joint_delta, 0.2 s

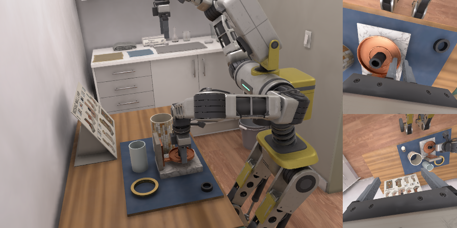R joints 167 31 -145 67 -36 115 -163, 369 -305 1318, 0 0 -100, 0 100 0, 110. L joints 106 16 -116 106 -81 65 -95, 376 27 880, 0 0 -100, 0 100 0, 16. Torso joints 384. Base. Camera 531 1052 1551, -11 -90 -42, -99 15 -8

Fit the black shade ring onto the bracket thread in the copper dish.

L518517507519512509534500 B500500500
